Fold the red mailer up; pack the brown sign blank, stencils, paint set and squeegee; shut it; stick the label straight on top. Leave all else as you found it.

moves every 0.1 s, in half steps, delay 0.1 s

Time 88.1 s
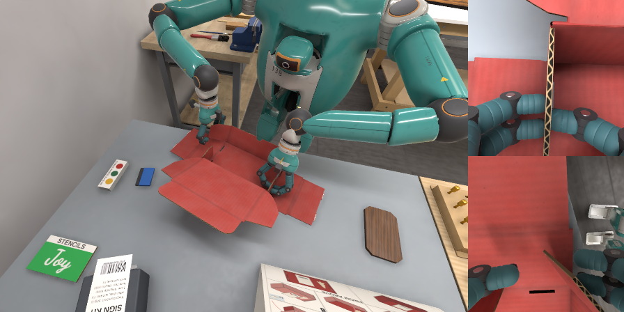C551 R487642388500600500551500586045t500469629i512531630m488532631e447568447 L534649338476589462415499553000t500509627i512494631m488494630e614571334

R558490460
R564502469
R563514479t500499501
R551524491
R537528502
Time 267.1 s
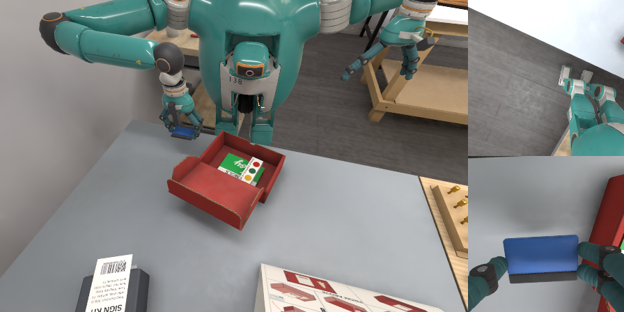C551 R467622376500600500598500482065t500455645i512537646m488537646e394560399 L599575382500600501401500489126t500588637i512412638m488413638e654526432

R566498507500442500500
R561502504500442500500
R559506486500440500500
R557508466500440500500
R556508460500442500500
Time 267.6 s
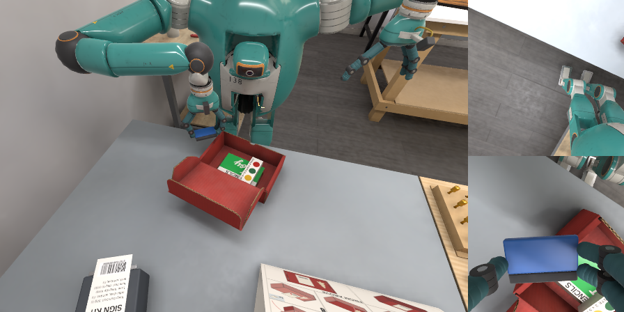C551 R486623374500600500590500543065t500455645i512537646m488537646e412565381 L599575382500600501401500489126t500588637i512412638m488413638e654526432

R556508460500442500500
R556508460500442500500
R552508461500444500500
R545506468498452500500
R536504476498462500500
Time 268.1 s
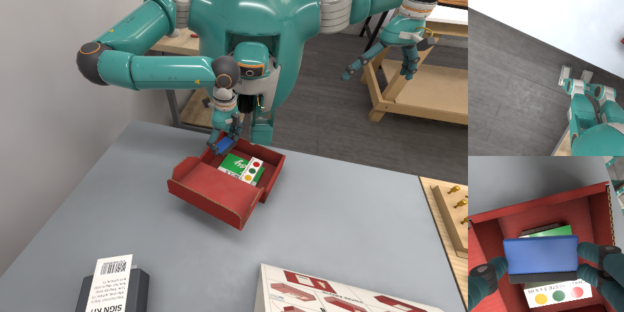C551 R500625363499600501556500583065t500455645i512537646m488537646e427566372 L599575382500600501401500489126t500588637i512412638m488413638e654526432

R520502485500478498500
hold
hold
hold
R499528506
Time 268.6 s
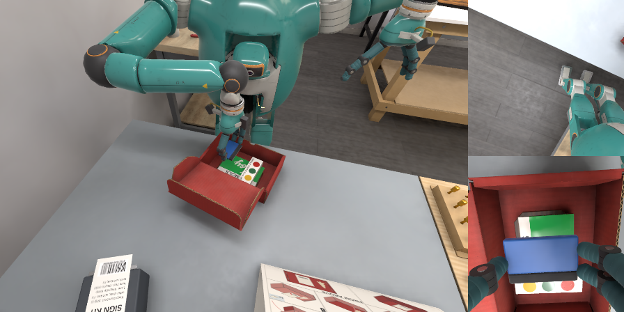C551 R503625362500600500548500588065t500455645i512537646m488537646e429566371 L599575382500600501401500489126t500588637i512412638m488413638e654526432

R500554510e501524504
R499562508e503528506
R500558502
R500550500
R500540500
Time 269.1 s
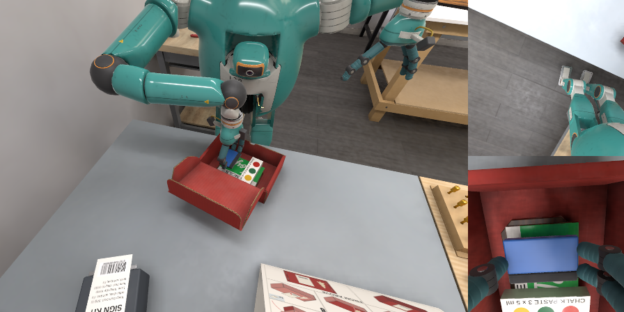C551 R503639363500600501548499588065t500455645i512537646m488537646e429572373 L599575382500600500401500489126t500588637i512412638m488413638e655526432

R500520498498500500500
hold
hold
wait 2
R500502500
R500506500
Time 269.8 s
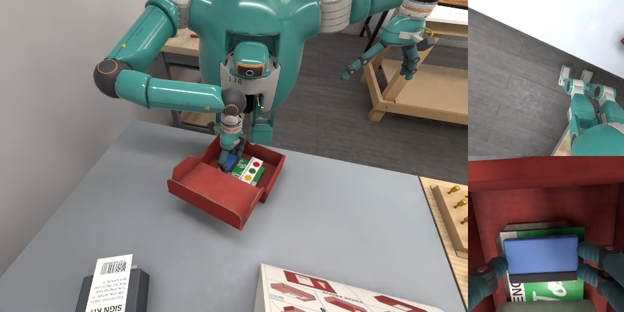C551 R503643363500600500548500588065t500455645i512537646m488537646e430576373 L599575382500600501401500489126t500588637i512412638m488413638e654526432

R500508500
R500508500
R500510500
R500500500
hold
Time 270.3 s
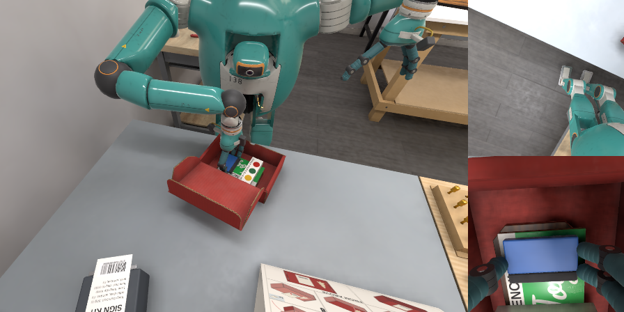C551 R503644363500600500548500588065t500455645i512537646m488537646e430576374 L599575382500600500401500489126t500588637i512412638m488413638e654526432

hold
hold
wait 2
Rt500506500i500495500m500495500
Rt500501500i500499500m500499500
Rt500498500i500502500m500501500
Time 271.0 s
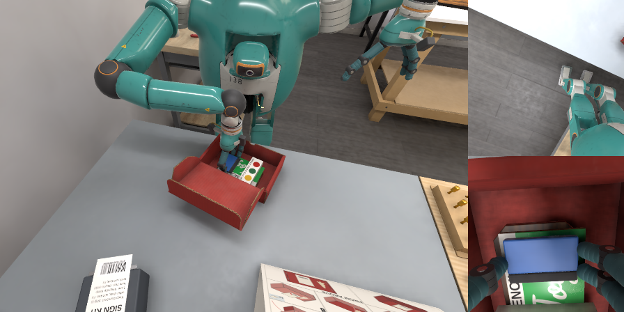C551 R503644363500600500548500588065t500455645i512537646m488537646e430576374 L599575382500600501401500489126t500588637i512412638m488413638e654526432

Rt500497500i500503500m500503500
Rt500497500i500504500m500504500
Rt500495500i500510500m500509500
Rt500497500i500511500
Rt500501500i500508500
Ri500502500
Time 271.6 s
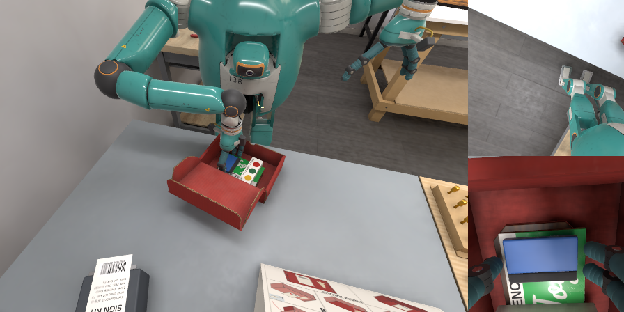C551 R503644363500600500548500588080t500449645i512547646m488546646e430576374 L599575382500600501401500489126t500588637i512412638m488413638e654526432

hold
hold
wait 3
R500496500
R500488500
R500486500
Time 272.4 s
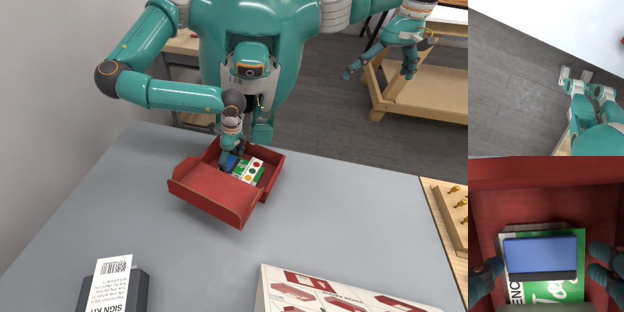C551 R503643363500600500548500588079t500451645i512548646m488547646e430575373 L599575382500600501401500489126t500588637i512412638m488413638e654526432

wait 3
Li500501500
Lt500496503i500504503m500503503
Lt500491506i500509506m500508506
Lt500488507i500511507m500512507
Lt500490506i500511506m500511506
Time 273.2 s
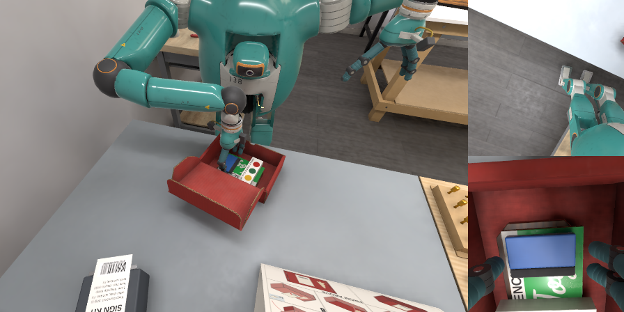C551 R503642363500600500548500588079t500451645i512548646m488547646e430575373 L599575382500600501401500489126t500583641i512417642m488417641e654526432

Li500507504
hold
hold
hold
R500466500 L483526483503484508500t500491500i500509500m500510501
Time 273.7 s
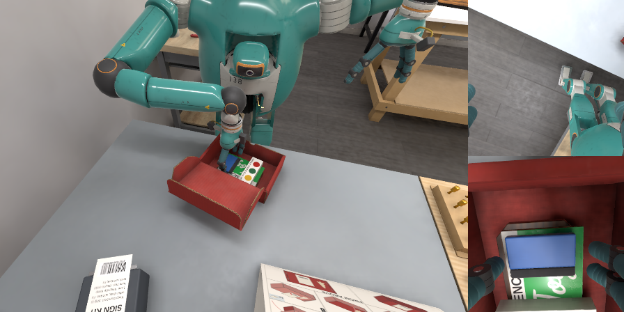C551 R503642363500600500548500588079t500451645i512548646m488547646e430575373 L599575382500600501401500489126t500575646i512426647m488426646e654526432

R500430498t500502500i500499500m500498500 L463554464507468515500t500488500i500512500m500513501
R499408492502500500500t500501500m500499500 L450574456512456520500i500511500m500512500
R495396485 L440584457514448524500t500491499i500510499m500510499
R490390475502500500500i500499500 L436590458516446524500t500493500i500504500m500504500
R486390466504500499500 L436590454518446523500t500494500i500504500m500504500
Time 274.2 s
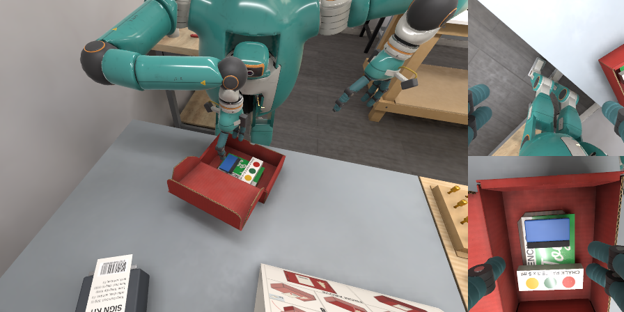C551 R502617359500600500548499588077t500452645i512547646m488546646e428561371 L585596371479597508415486449102t500560646i512442647m488442647e653532415

R483394456504500499500 L435590452522448523500t500499500i500501500m500501500
R482398450504500499500 L439588451524450520500t500499501i500507500m500507500
R478404443 L446580456523456516500t500501500i500503500m500503500e480546440
R475418433502500500500e505438503 L454566465521462515500t500497500
R468454416502500498500e507450503 L465548473516472512500t500490500i500506500m500506500
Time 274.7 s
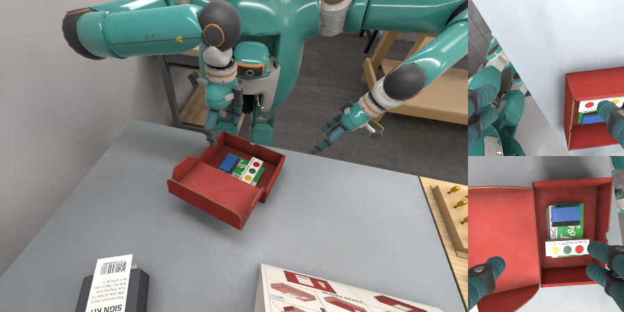C551 R497592346501600503548497588077t500452645i512547646m488546646e428549371 L570616360459590515445489417095t500558646i512446647m488446647e650544400

R461494403502500498500e512486496 L477538482512480508500t500498499i500500499m500499500
R462530405502500500500e517514491 L486520488505488505500t500495500i500505500m500504500
R468554416502500500500e518528487 Lt500503499i500497500m500497500
R475558433e516530489
R479552449e517528491
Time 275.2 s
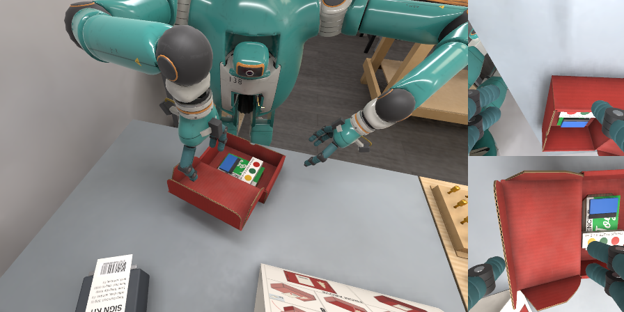C551 R487598321503600507548493588077t500452645i512547646m488546646e433547369 L565623357452586516457493410090t500554645i512447647m488447647e647550394

R486540462498500500500e515518495
R489532473
R493518485500502500500
R499506494
hold
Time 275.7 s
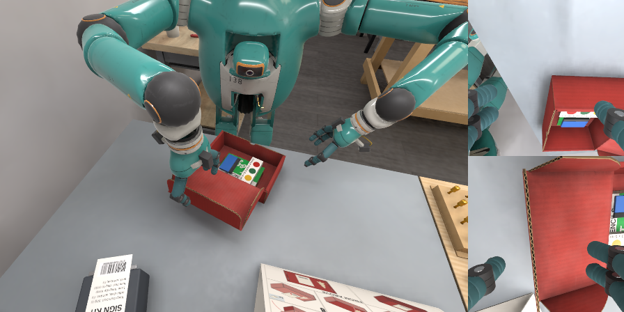C551 R484604314503600507548493587077t500452645i512547646m488546646e436550368 L565623357452586516457493410092t500555645i512446647m488446647e647550395

hold
R502526500 L479504510
R502552498498500500500 L461510521
R500562498498498500500 L452514526
R500556498 L454512526
R502554500498500500500 L463512520
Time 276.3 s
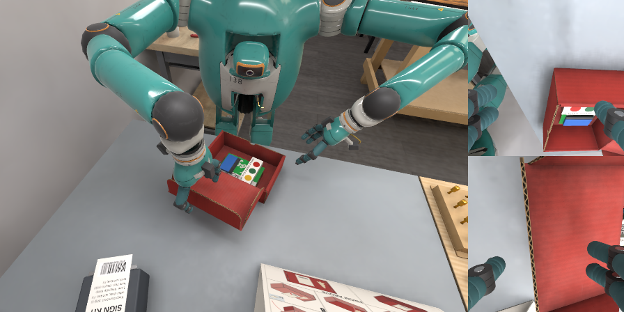C551 R484613314503600506548494588077t500452645i512547646m488546646e436555368 L558624360452586516457493410092t500555645i512446647m488446647e645551392

R502548500 L472514517
R500544500 L476514514
R498540500 L478514512
R500526500 L485508507
hold
